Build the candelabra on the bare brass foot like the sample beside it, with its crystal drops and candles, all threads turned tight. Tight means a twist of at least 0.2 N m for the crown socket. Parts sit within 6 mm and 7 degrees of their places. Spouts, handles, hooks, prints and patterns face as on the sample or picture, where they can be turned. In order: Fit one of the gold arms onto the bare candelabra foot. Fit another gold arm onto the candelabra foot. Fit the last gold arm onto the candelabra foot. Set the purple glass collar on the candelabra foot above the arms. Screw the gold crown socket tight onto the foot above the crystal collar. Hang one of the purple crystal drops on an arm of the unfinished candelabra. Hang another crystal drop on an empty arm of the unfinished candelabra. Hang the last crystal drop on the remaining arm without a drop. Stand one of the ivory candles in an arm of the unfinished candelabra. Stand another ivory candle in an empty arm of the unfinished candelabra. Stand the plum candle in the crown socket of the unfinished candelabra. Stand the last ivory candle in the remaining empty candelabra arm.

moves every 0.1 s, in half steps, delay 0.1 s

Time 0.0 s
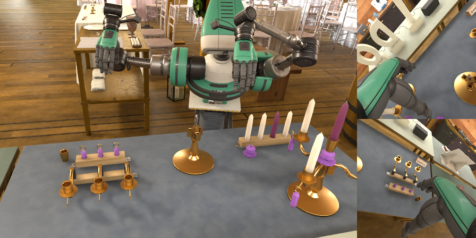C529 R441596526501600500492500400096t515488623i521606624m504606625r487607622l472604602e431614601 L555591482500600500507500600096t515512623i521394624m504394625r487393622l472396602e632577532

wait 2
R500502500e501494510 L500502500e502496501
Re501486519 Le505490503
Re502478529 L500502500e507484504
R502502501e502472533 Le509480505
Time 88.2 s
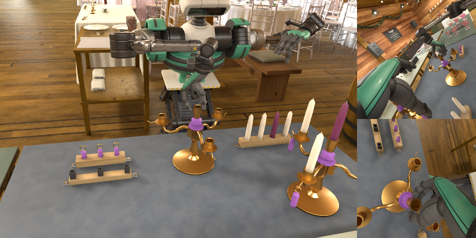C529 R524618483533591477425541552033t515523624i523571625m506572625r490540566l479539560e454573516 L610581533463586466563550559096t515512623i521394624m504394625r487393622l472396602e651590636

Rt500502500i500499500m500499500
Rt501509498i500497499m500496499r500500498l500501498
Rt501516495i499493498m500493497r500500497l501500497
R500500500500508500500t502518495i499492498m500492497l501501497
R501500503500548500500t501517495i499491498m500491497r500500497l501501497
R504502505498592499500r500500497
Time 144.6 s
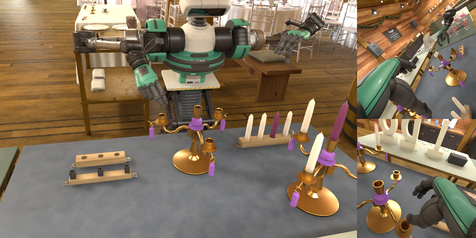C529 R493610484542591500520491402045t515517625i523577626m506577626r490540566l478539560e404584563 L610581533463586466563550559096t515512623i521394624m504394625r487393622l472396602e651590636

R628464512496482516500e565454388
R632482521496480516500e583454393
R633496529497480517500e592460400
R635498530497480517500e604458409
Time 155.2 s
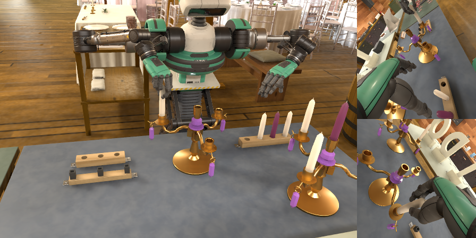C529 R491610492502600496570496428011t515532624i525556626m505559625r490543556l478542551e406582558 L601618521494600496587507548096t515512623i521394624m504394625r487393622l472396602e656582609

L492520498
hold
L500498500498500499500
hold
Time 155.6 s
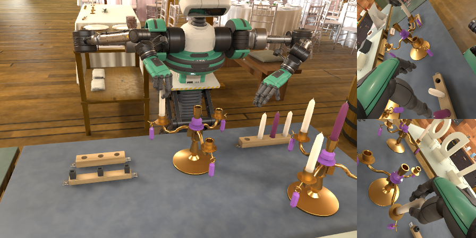C529 R491610492502600496570496428011t515532624i525556626m505559625r490543556l478542551e406582558 L599625520500600500590500544096t515512623i521394624m504394625r487393622l472396602e655581604

hold
Lr500502500
Li501500500m501500500r500520501l501508504
Li502500500r501552487l503537506
Li502500500m502500500r502562457l507561486
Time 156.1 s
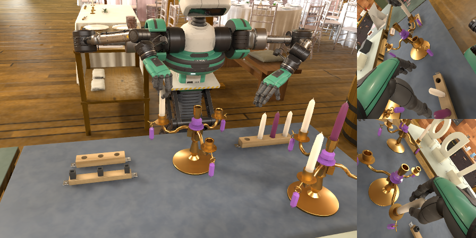C529 R491610492502600496570496428011t515532624i525556626m505559625r490543556l478542551e406582558 L599624520501600500590499544096t515512623i521394624m504394625r488399622l472397603e655581604

Lr502541447l506553460
Ll505526456
Rt504526490i495487494 Lr501501488l501503474
Lr500500498l500500492
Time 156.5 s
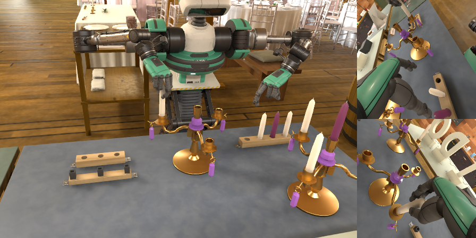C529 R491610492502600496570496428011t515532624i525556626m505559625r490543556l478542551e406582558 L599624520501600500590499544096t515512623i523394624m506394625r490460571l479462571e655581604

Rt503520493i497490496m500490496 L500500500500498500500t500498501i501506501m500503500r500500497l500500495
Rt502507498i500496499m500497499 L500504500502490501500t500492501i501511501m500508500l500500496
Rt501500500i501500500m500501500 L500508500502480501500t500489501i500514501m500512500
Rt500499500i501501500m500501500 L502510501500470500500t500488501i500512500m500512500
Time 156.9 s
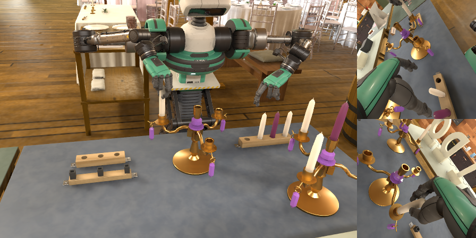C529 R491610492502600496570496428012t515531624i524557626m505559625r490543556l478542551e406582558 L599625520501600500589499546095t515509624i524401625m506397625r490460567l479461561e655582605

R500500500t500498500i501501500m500502500 L500512500498466499500t500488500i500511500m500512500
R500484500t500498500i501502500m500502500 L500522500500474500500t500488500i500511500m500512500
R500464500t500495500i500507500m500506500r500499501l500499501 L500530500500486500500t500488500i500510500m500512500
R500444500t500491500i499514500m501511500r500498504l500500503 L500522500t500490500i500505500m500506500
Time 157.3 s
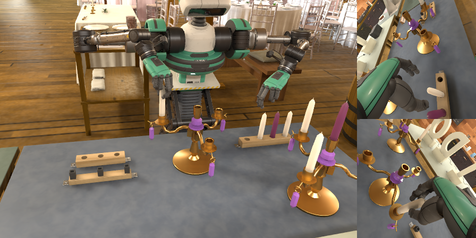C529 R491609492502600496570496428017t515529624i526559626m505562625r490543556l478542551e406582558 L600628520500600500577499564064t515494624i524416626m506413625r490460566l479461560e656583609

R499434502t500487500i499517500m501515500r500499503l500499504 Lt500496500i500503500m500505500
R491430511497500496500t500489500i499514500m501512500r500499507 Lt500497500m500504500
R484432525494500494500t500494500r500499505l501498504 Lt500497500i500503500m500502500
R472438542491500491500r500499505 Lt501484497i499509498m500508498r500500497l500500498
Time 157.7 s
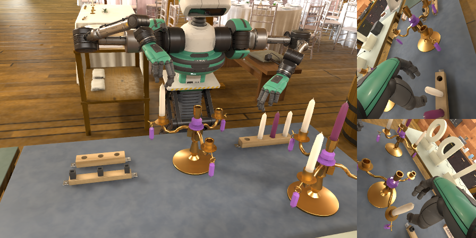C529 R491596493503600496570495428045t515516625i525576626m506577625r490541561l478541555e407580556 L600631520500600500576500566048t515485625i524422626m506422625r490460566l479461560e656583609

R465446554491500488500m500501500l501499503 Lt500497500i500502500m500502500r500500499l500500499
R468458549492500489500 Lt499503500i500497500m500499500l501500500
R479470534495498493500l500500502 Lr500500501l500500501
R490486517l500500501 Lr500500501l500500501
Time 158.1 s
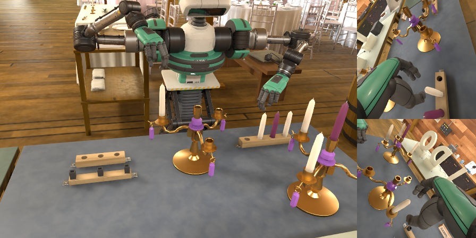C529 R485584503511599489569485429050t515514625i524579626m506579625r490540565l479539559e403582568 L600631520500600500576500565039t515479624i523426625m506425625r490460565l479461559e656583609

hold
R500500500500500500500
hold
L500500500t500497500i500502500m500502500
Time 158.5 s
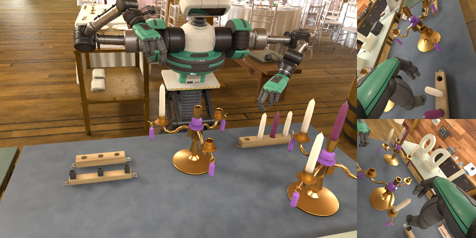C529 R484582505512599488569483430050t515514625i524579626m506579625r490540566l479539559e403582570 L600631520500600500576500565045t515483624i523423625m506423625r490460566l478461560e656583609

R500500500 L502514501t500495500i500505500m500504500
L502530501t500495500m500504500
L502546501t500496500i500504500m500504500
L502554501t500497500i500504500m500504500
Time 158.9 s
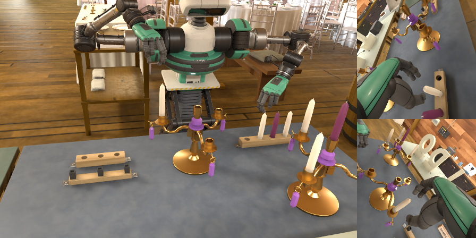C529 R484582505512598488569483430050t515514625i524579626m506579625r490540566l479539559e403582570 L600634520500600500576499565037t515479624i523427625m506426625r490460566l478461560e656584609

L502554501t500497500i500504500m500504500
L500548500t500497500i500504500m500504500
L500540500t500496500i500504500m500504500
L500532500t500496500i500504500m500504500
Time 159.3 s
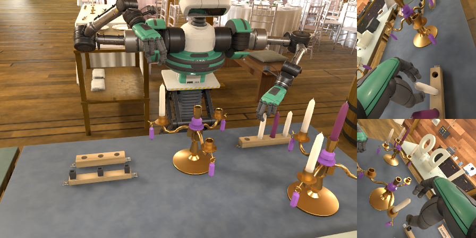C529 R484582505512599488569483430050t515514625i524579626m506579625r490540566l479539559e403582570 L600645520500600500576499565029t515475624i523432625m506431625r490460566l478461560e656586609

L502520501t500496500i500504500m500504500
L500506500t500496500i500504500m500504500
Lt500496500i500504500m500504500
Lt500496500i500505500m500504500
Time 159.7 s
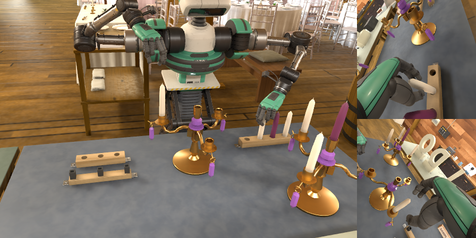C529 R484582505512599488569483430050t515514625i524579626m506579625r490540566l479539559e403582570 L600650520500600500576499565020t515471624i523437625m506436625r490460566l478461560e656586608

Lt500501500i501500500m500504500
Li500499500m500504500
Lm500504501
Lm500505500
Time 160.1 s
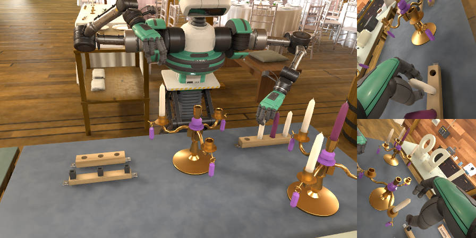C529 R484582505512599488569483430050t515514625i524579626m506579625r490540566l479539559e403582570 L600649520500600500576500565017t515471625i524438626m506441625r490460566l478461560e656586608

Lt500499500i500501500m500501500
Lt501490498i499505499m500502498r500500499l501500499
Lt501485496i499507498m500504497r500500497l501500497
Lt501488496
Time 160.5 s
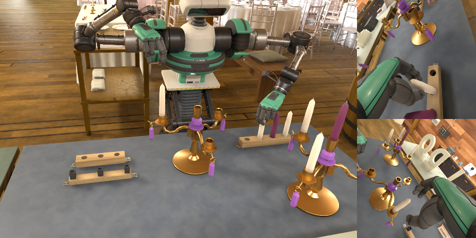C529 R484582505512599488569483430050t515514625i524579626m506579625r490540566l479539559e403582570 L600649520500600500576500565015t515471624i524439625m506443626r490460566l479461560e656586608

Lt501487496i499507498m500506497r500500497l501500497
Lt501485495i499508497m500507496r500500497l501500497
Lt501484495i499509497m499508496
Lt501483495i498510497m499509496r500500497l500500498
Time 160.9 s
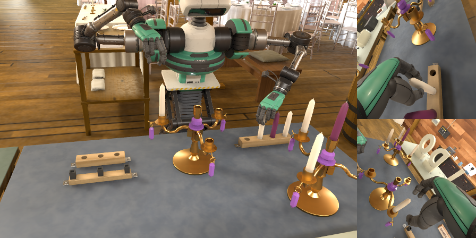C529 R484582505512599488569483430050t515514625i524579626m506579625r490540566l479539559e403582570 L600649520500600500576500565012t515468624i524439625m506443625r490460562l479461556e656586608

L500496500t501482494r500499497l500500498
L500480500t502482494l500499498
L500460500t502481494i498510496r500499498l500499498
L498444499i498511496r500499498
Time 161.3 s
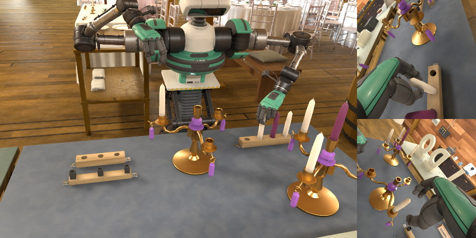C529 R484582505512599488569483430050t515514625i524579626m506579625r490540566l479539559e403582570 L600648520500600500576500565012t515468624i523439625m506444625r490460558l479461553e656586608

L492434493t502480493m500509496l500499499
L473432474499496502500t502477492i498513496m500510495r499499499
L454432451499494502500t502477491i498513495r499499499l500499499e496476441
L433440431499490502500r500498499l500499499e488470411
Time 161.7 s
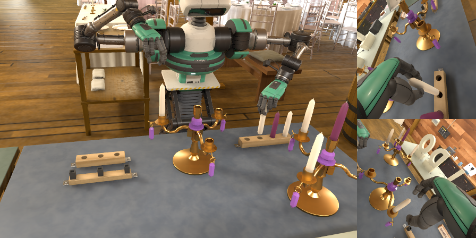C529 R484582505512599488569483430050t515514625i524579626m506579625r490540566l479539559e403582570 L598635518500600500575500566011t515468624i523439625m506444625r490459557l478459552e656584606

L422444418499488502500e477470393
L416448412499488502500e465468386
L415448414497488501500e457466393
L415448414496488500500e446462399
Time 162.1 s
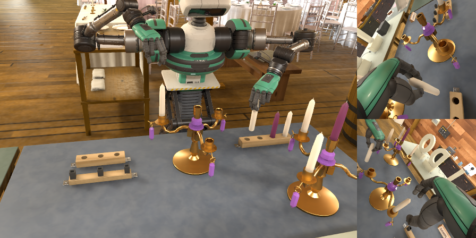C529 R484582505512599488569483430050t515514625i524579626m506579625r490540566l479539559e403582570 L582623501499600500570501572011t515467624i523439625m506444625r490457556l478458551e651578585

L415450414496488503500
L416448412496488503500
L416450412496488503500
L416448412497488501500e414470424
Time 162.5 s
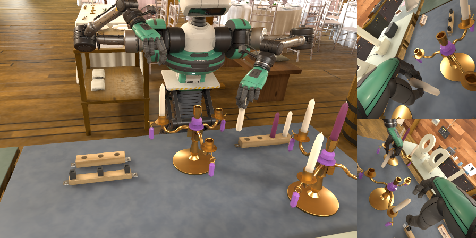C529 R484582505512599488569483430050t515514625i524579626m506579625r490540566l479539559e403582570 L565612483498600498563502577011t515467624i523439625m506444625r490457556l478458551e638571564

L415448414497488501500e404470430
L415448414495488502500e395472437
L417450415495488502500
L425456421495488502500
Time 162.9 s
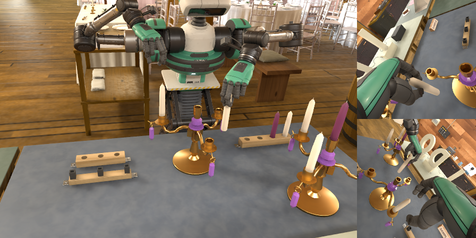C529 R484582505512599488569483430050t515514625i524579626m506579625r490540566l479539559e403582570 L549603467498600498557503582011t515467624i523439625m506444625r490457556l478458551e618565549

L439468434497490501500
L463496459497494501500
L485522482
L499524493
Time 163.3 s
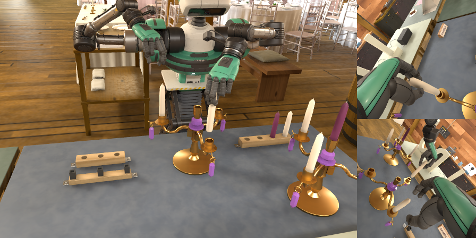C529 R483582505512599488569483430050t515514625i524579626m506579625r490540566l479539559e403582570 L533595452497600496551505586011t515467624i523439625m506444625r490457556l478458551e597563541

hold
hold
hold
hold
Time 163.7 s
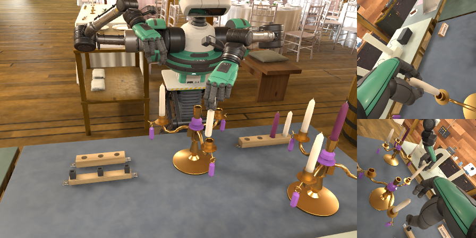C529 R484582505512599488569483430050t515514625i524579626m506579625r490540566l479539559e403582570 L533598451497600495551506586011t515467624i523439625m506444625r490457556l478458551e597565541

L505502503498500499500
L509506505
L509506505499500497500
L504506505t501478492i498514495m499511494
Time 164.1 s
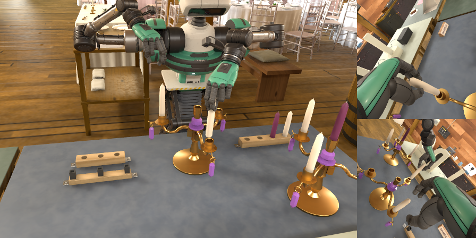C529 R484582505512599488569483430050t515514625i524579626m506579625r490540566l479539559e403582570 L534598451497600494551506586011t515467624i523439625m506444625r490457556l478458551e598565541

L503504504
L502504501
L500504500
L500504500
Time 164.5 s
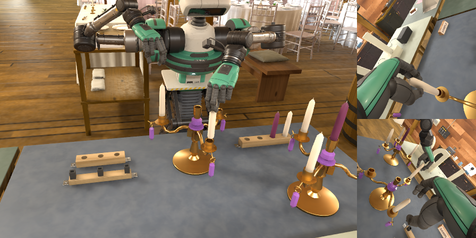C529 R484582505512599488569483430050t515514625i524579626m506579625r490540566l479539559e403582570 L535600452498600494551506586011t515467624i524439625m505444625r490457556l478458551e600565541

L499508502
L500510500
L500510500e500498500
L500510500
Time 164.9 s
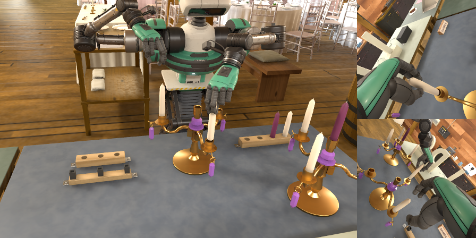C529 R484582505512599488569483430050t515514625i524579626m506579625r490540566l479539559e403582570 L535602451498600494551506586011t515467624i524439625m505444625r490457556l478458551e600566541

L499510502
L502512501
L502516501
L500520500
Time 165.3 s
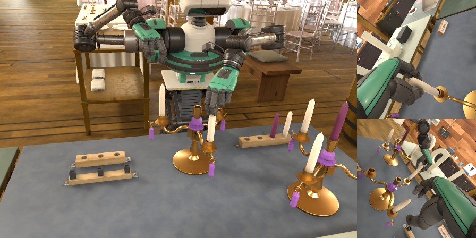C529 R484582505512598488569483430050t515514625i524579626m506579625r490540566l479539559e403582570 L534603452498600494551506586010t515467624i524439625m505444624r490457556l478458551e600566541

L501524498m500508496
L503528499
L501500498500500500500i497516494
L504500497501500498500t503479492i497514495m500508496
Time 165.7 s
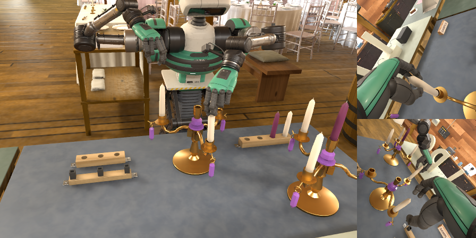C529 R484582505512598488569483430050t515514625i524579626m506579625r490540566l479539559e403582570 L534604452497600493551507586009t515465623i525438626m505446623r490457556l478458551e600567541

hold
hold
hold
hold
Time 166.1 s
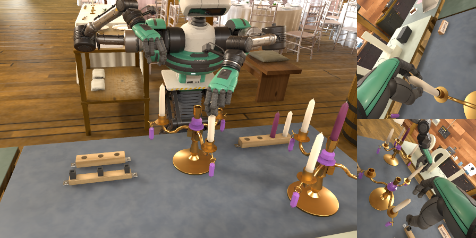C529 R484582505512599488569483430050t515514625i524579626m506579625r490540566l479539559e403582570 L534603451498600493551507586008t515465623i525437626m505447624r490457556l478458551e600566541

hold
hold
L503494499503500499500
L501486498504500497500
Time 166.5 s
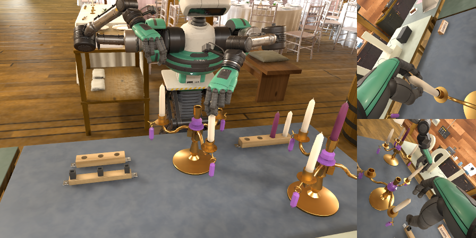C529 R484582505512598488569483430050t515514625i524579626m506579625r490540566l479539559e403582570 L534603451498600493551507586008t515465623i525437626m505447624r490457556l478458551e600566541

L498478499
L499478502
L502484501
hold
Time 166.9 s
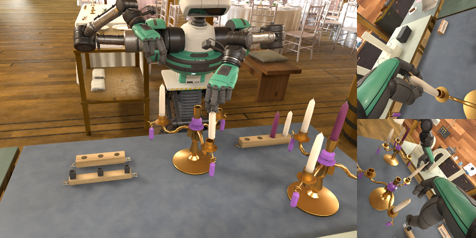C529 R484582505512599488569483430050t515514625i524579626m506579625r490540566l479539559e403582570 L534600451499600495551505586008t515465623i525437626m505447623r490457556l478458551e599565541

hold
hold
L500502500499500502500
L503502502499500506500
L505502503500500509500
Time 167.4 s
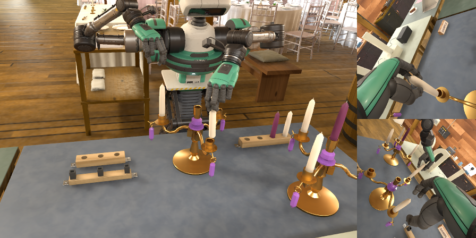C529 R484582505512599488569483430050t515514625i524579626m506579625r490540566l479539559e403582570 L535599451499600495551505586008t515465623i525437626m505447623r490457556l478458551e599565541

L505500503499500511500
L503502502500500509500
L503504502
L499504502
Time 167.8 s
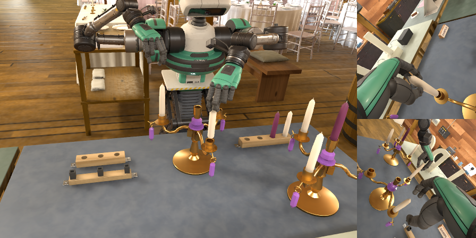C529 R484582505512599488569483430050t515514625i524579626m506579625r490540566l479539559e403582570 L535600452492600494550509586008t515465623i525437626m505447623r490457556l478458551e603567542

L500504500
L500506500
L500508500
L502510501
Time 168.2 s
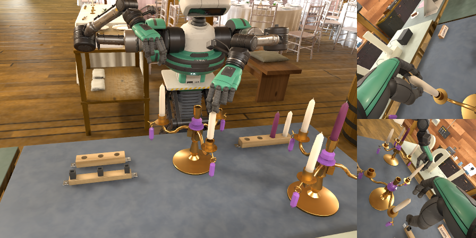C529 R484582505512599488569483430050t515514625i524579626m506579625r490540566l479539559e403582570 L535601452492599494550509586008t515465623i525437626m505447623r490457556l478458551e603568541

L502510501
L500510500
L500510500
L499512502
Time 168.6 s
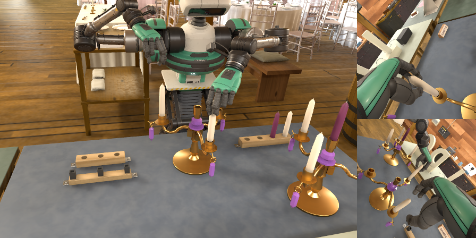C529 R484582505512599488569483430050t515514625i524579626m506579625r490540566l479539559e403582570 L535603452492599494550509586008t515465623i525437626m505447623r490457556l478458551e603569541

L501512503
L500516500
L500518500e500500500
L500520500t501480492
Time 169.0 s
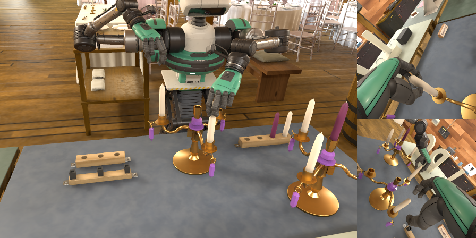C529 R484582505512598488569483430050t515514625i524579626m506579625r490540566l479539559e403582570 L535605452491599494550510586008t515465623i525437626m505447623r490457556l478458551e604569541

L500522500
L500526500
L500528500
L503530499i497517495m501505498
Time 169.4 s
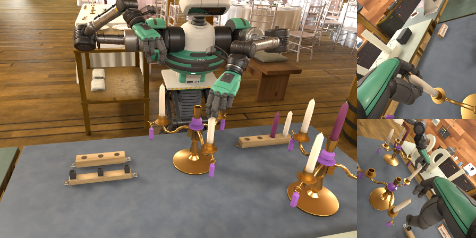C529 R484582505512598488569483430050t515514625i524579626m506579625r490540566l479539559e403582571 L535606452491599493550510586007t515464623i525436626m505448623r490457556l478458551e604569541

L503532499
L501532498
L500532500
L500498500501500498500
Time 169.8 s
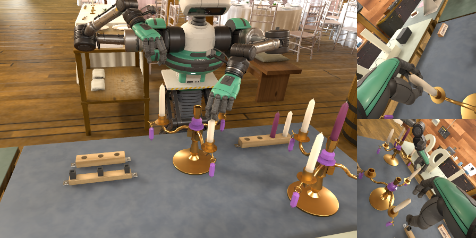C529 R484582505512598488569483430050t515514625i524579626m506579625r490540566l479539559e403582571 L535608452491599493550511586007t516464623i526436626m506448623r490457556l478458551e605570541

L500492500
Lt501480492i495519493m500507497
hold
hold
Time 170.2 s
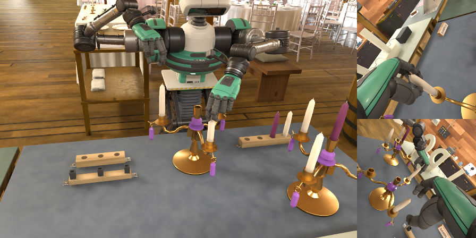C529 R484582505512599488569483430050t515514625i524579626m506579625r490540566l479539559e403582570 L535608451491599494550510586007t516463623i526436626m506448623r490457556l478458551e605570541

hold
hold
Lt500482494i496518494m500505498r499500500
L499500502502500501500
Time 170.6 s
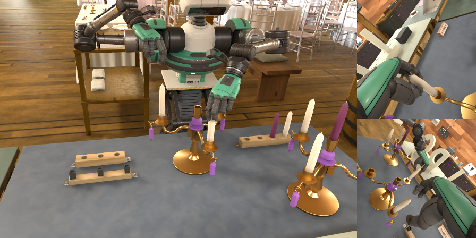C529 R484582505512599488569483430050t515514625i524579626m506579625r490540566l479539559e403582570 L535608452492599493550510586007t516464623i526436626m506449623r490457556l478458551e604570541

L499504502t500481493i495518494
L501510503t501480492
L501514503t501479491i495519493m500506496
L499518502501500498500t501476490i495522492m500507496
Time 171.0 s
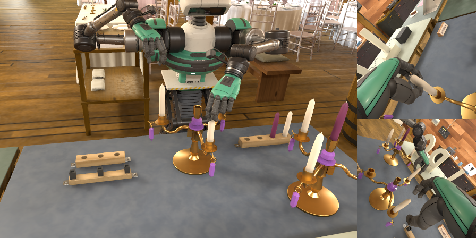C529 R484582505512599488569483430050t515514625i524579626m506579625r490540566l479539559e403582570 L535609451491599494550510586006t516464623i525436626m506449624r490457556l478458551e605570541

L499522502t502472487i495524491m499509495
hold
Li495524490
Lt504474488i495526489m501503499
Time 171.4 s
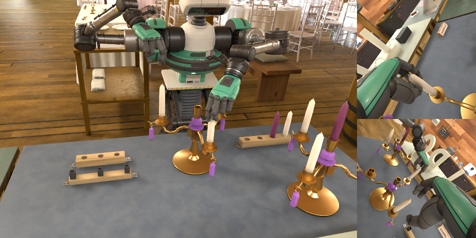C529 R484582505512598488569483430050t515514625i524579626m506579625r490540566l479539559e403582571 L535609452491599493550510586003t514462622i525435627m505453621r490457556l478458551e605571541

hold
L502518501t504476489i493525490m500506496
L502518501t505476489
L502522501t506474488i488525490m500508496
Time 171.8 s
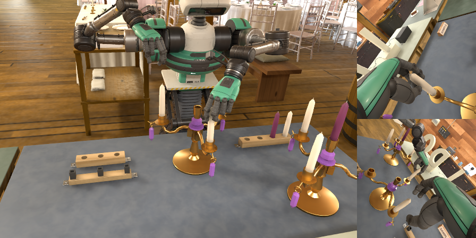C529 R484582505512599488569483430050t515514625i524579626m506579625r490540566l479539559e403582571 L535610452491599494550510586000t513461622i531438626m505453621r490457556l478458551e605571541

L504526500
L505530498
Lt505474488i487518494
hold
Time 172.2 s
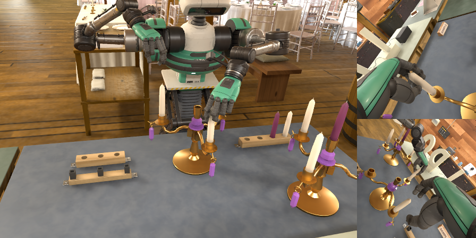C529 R484582505512598488569483430050t515514625i524579626m506579625r490540566l479539559e403582571 L536610452491599493550511586000t514459622i534439626m506454622r490457556l478458551e605572541

hold
L501528498i492525491
L501532498
L500536500
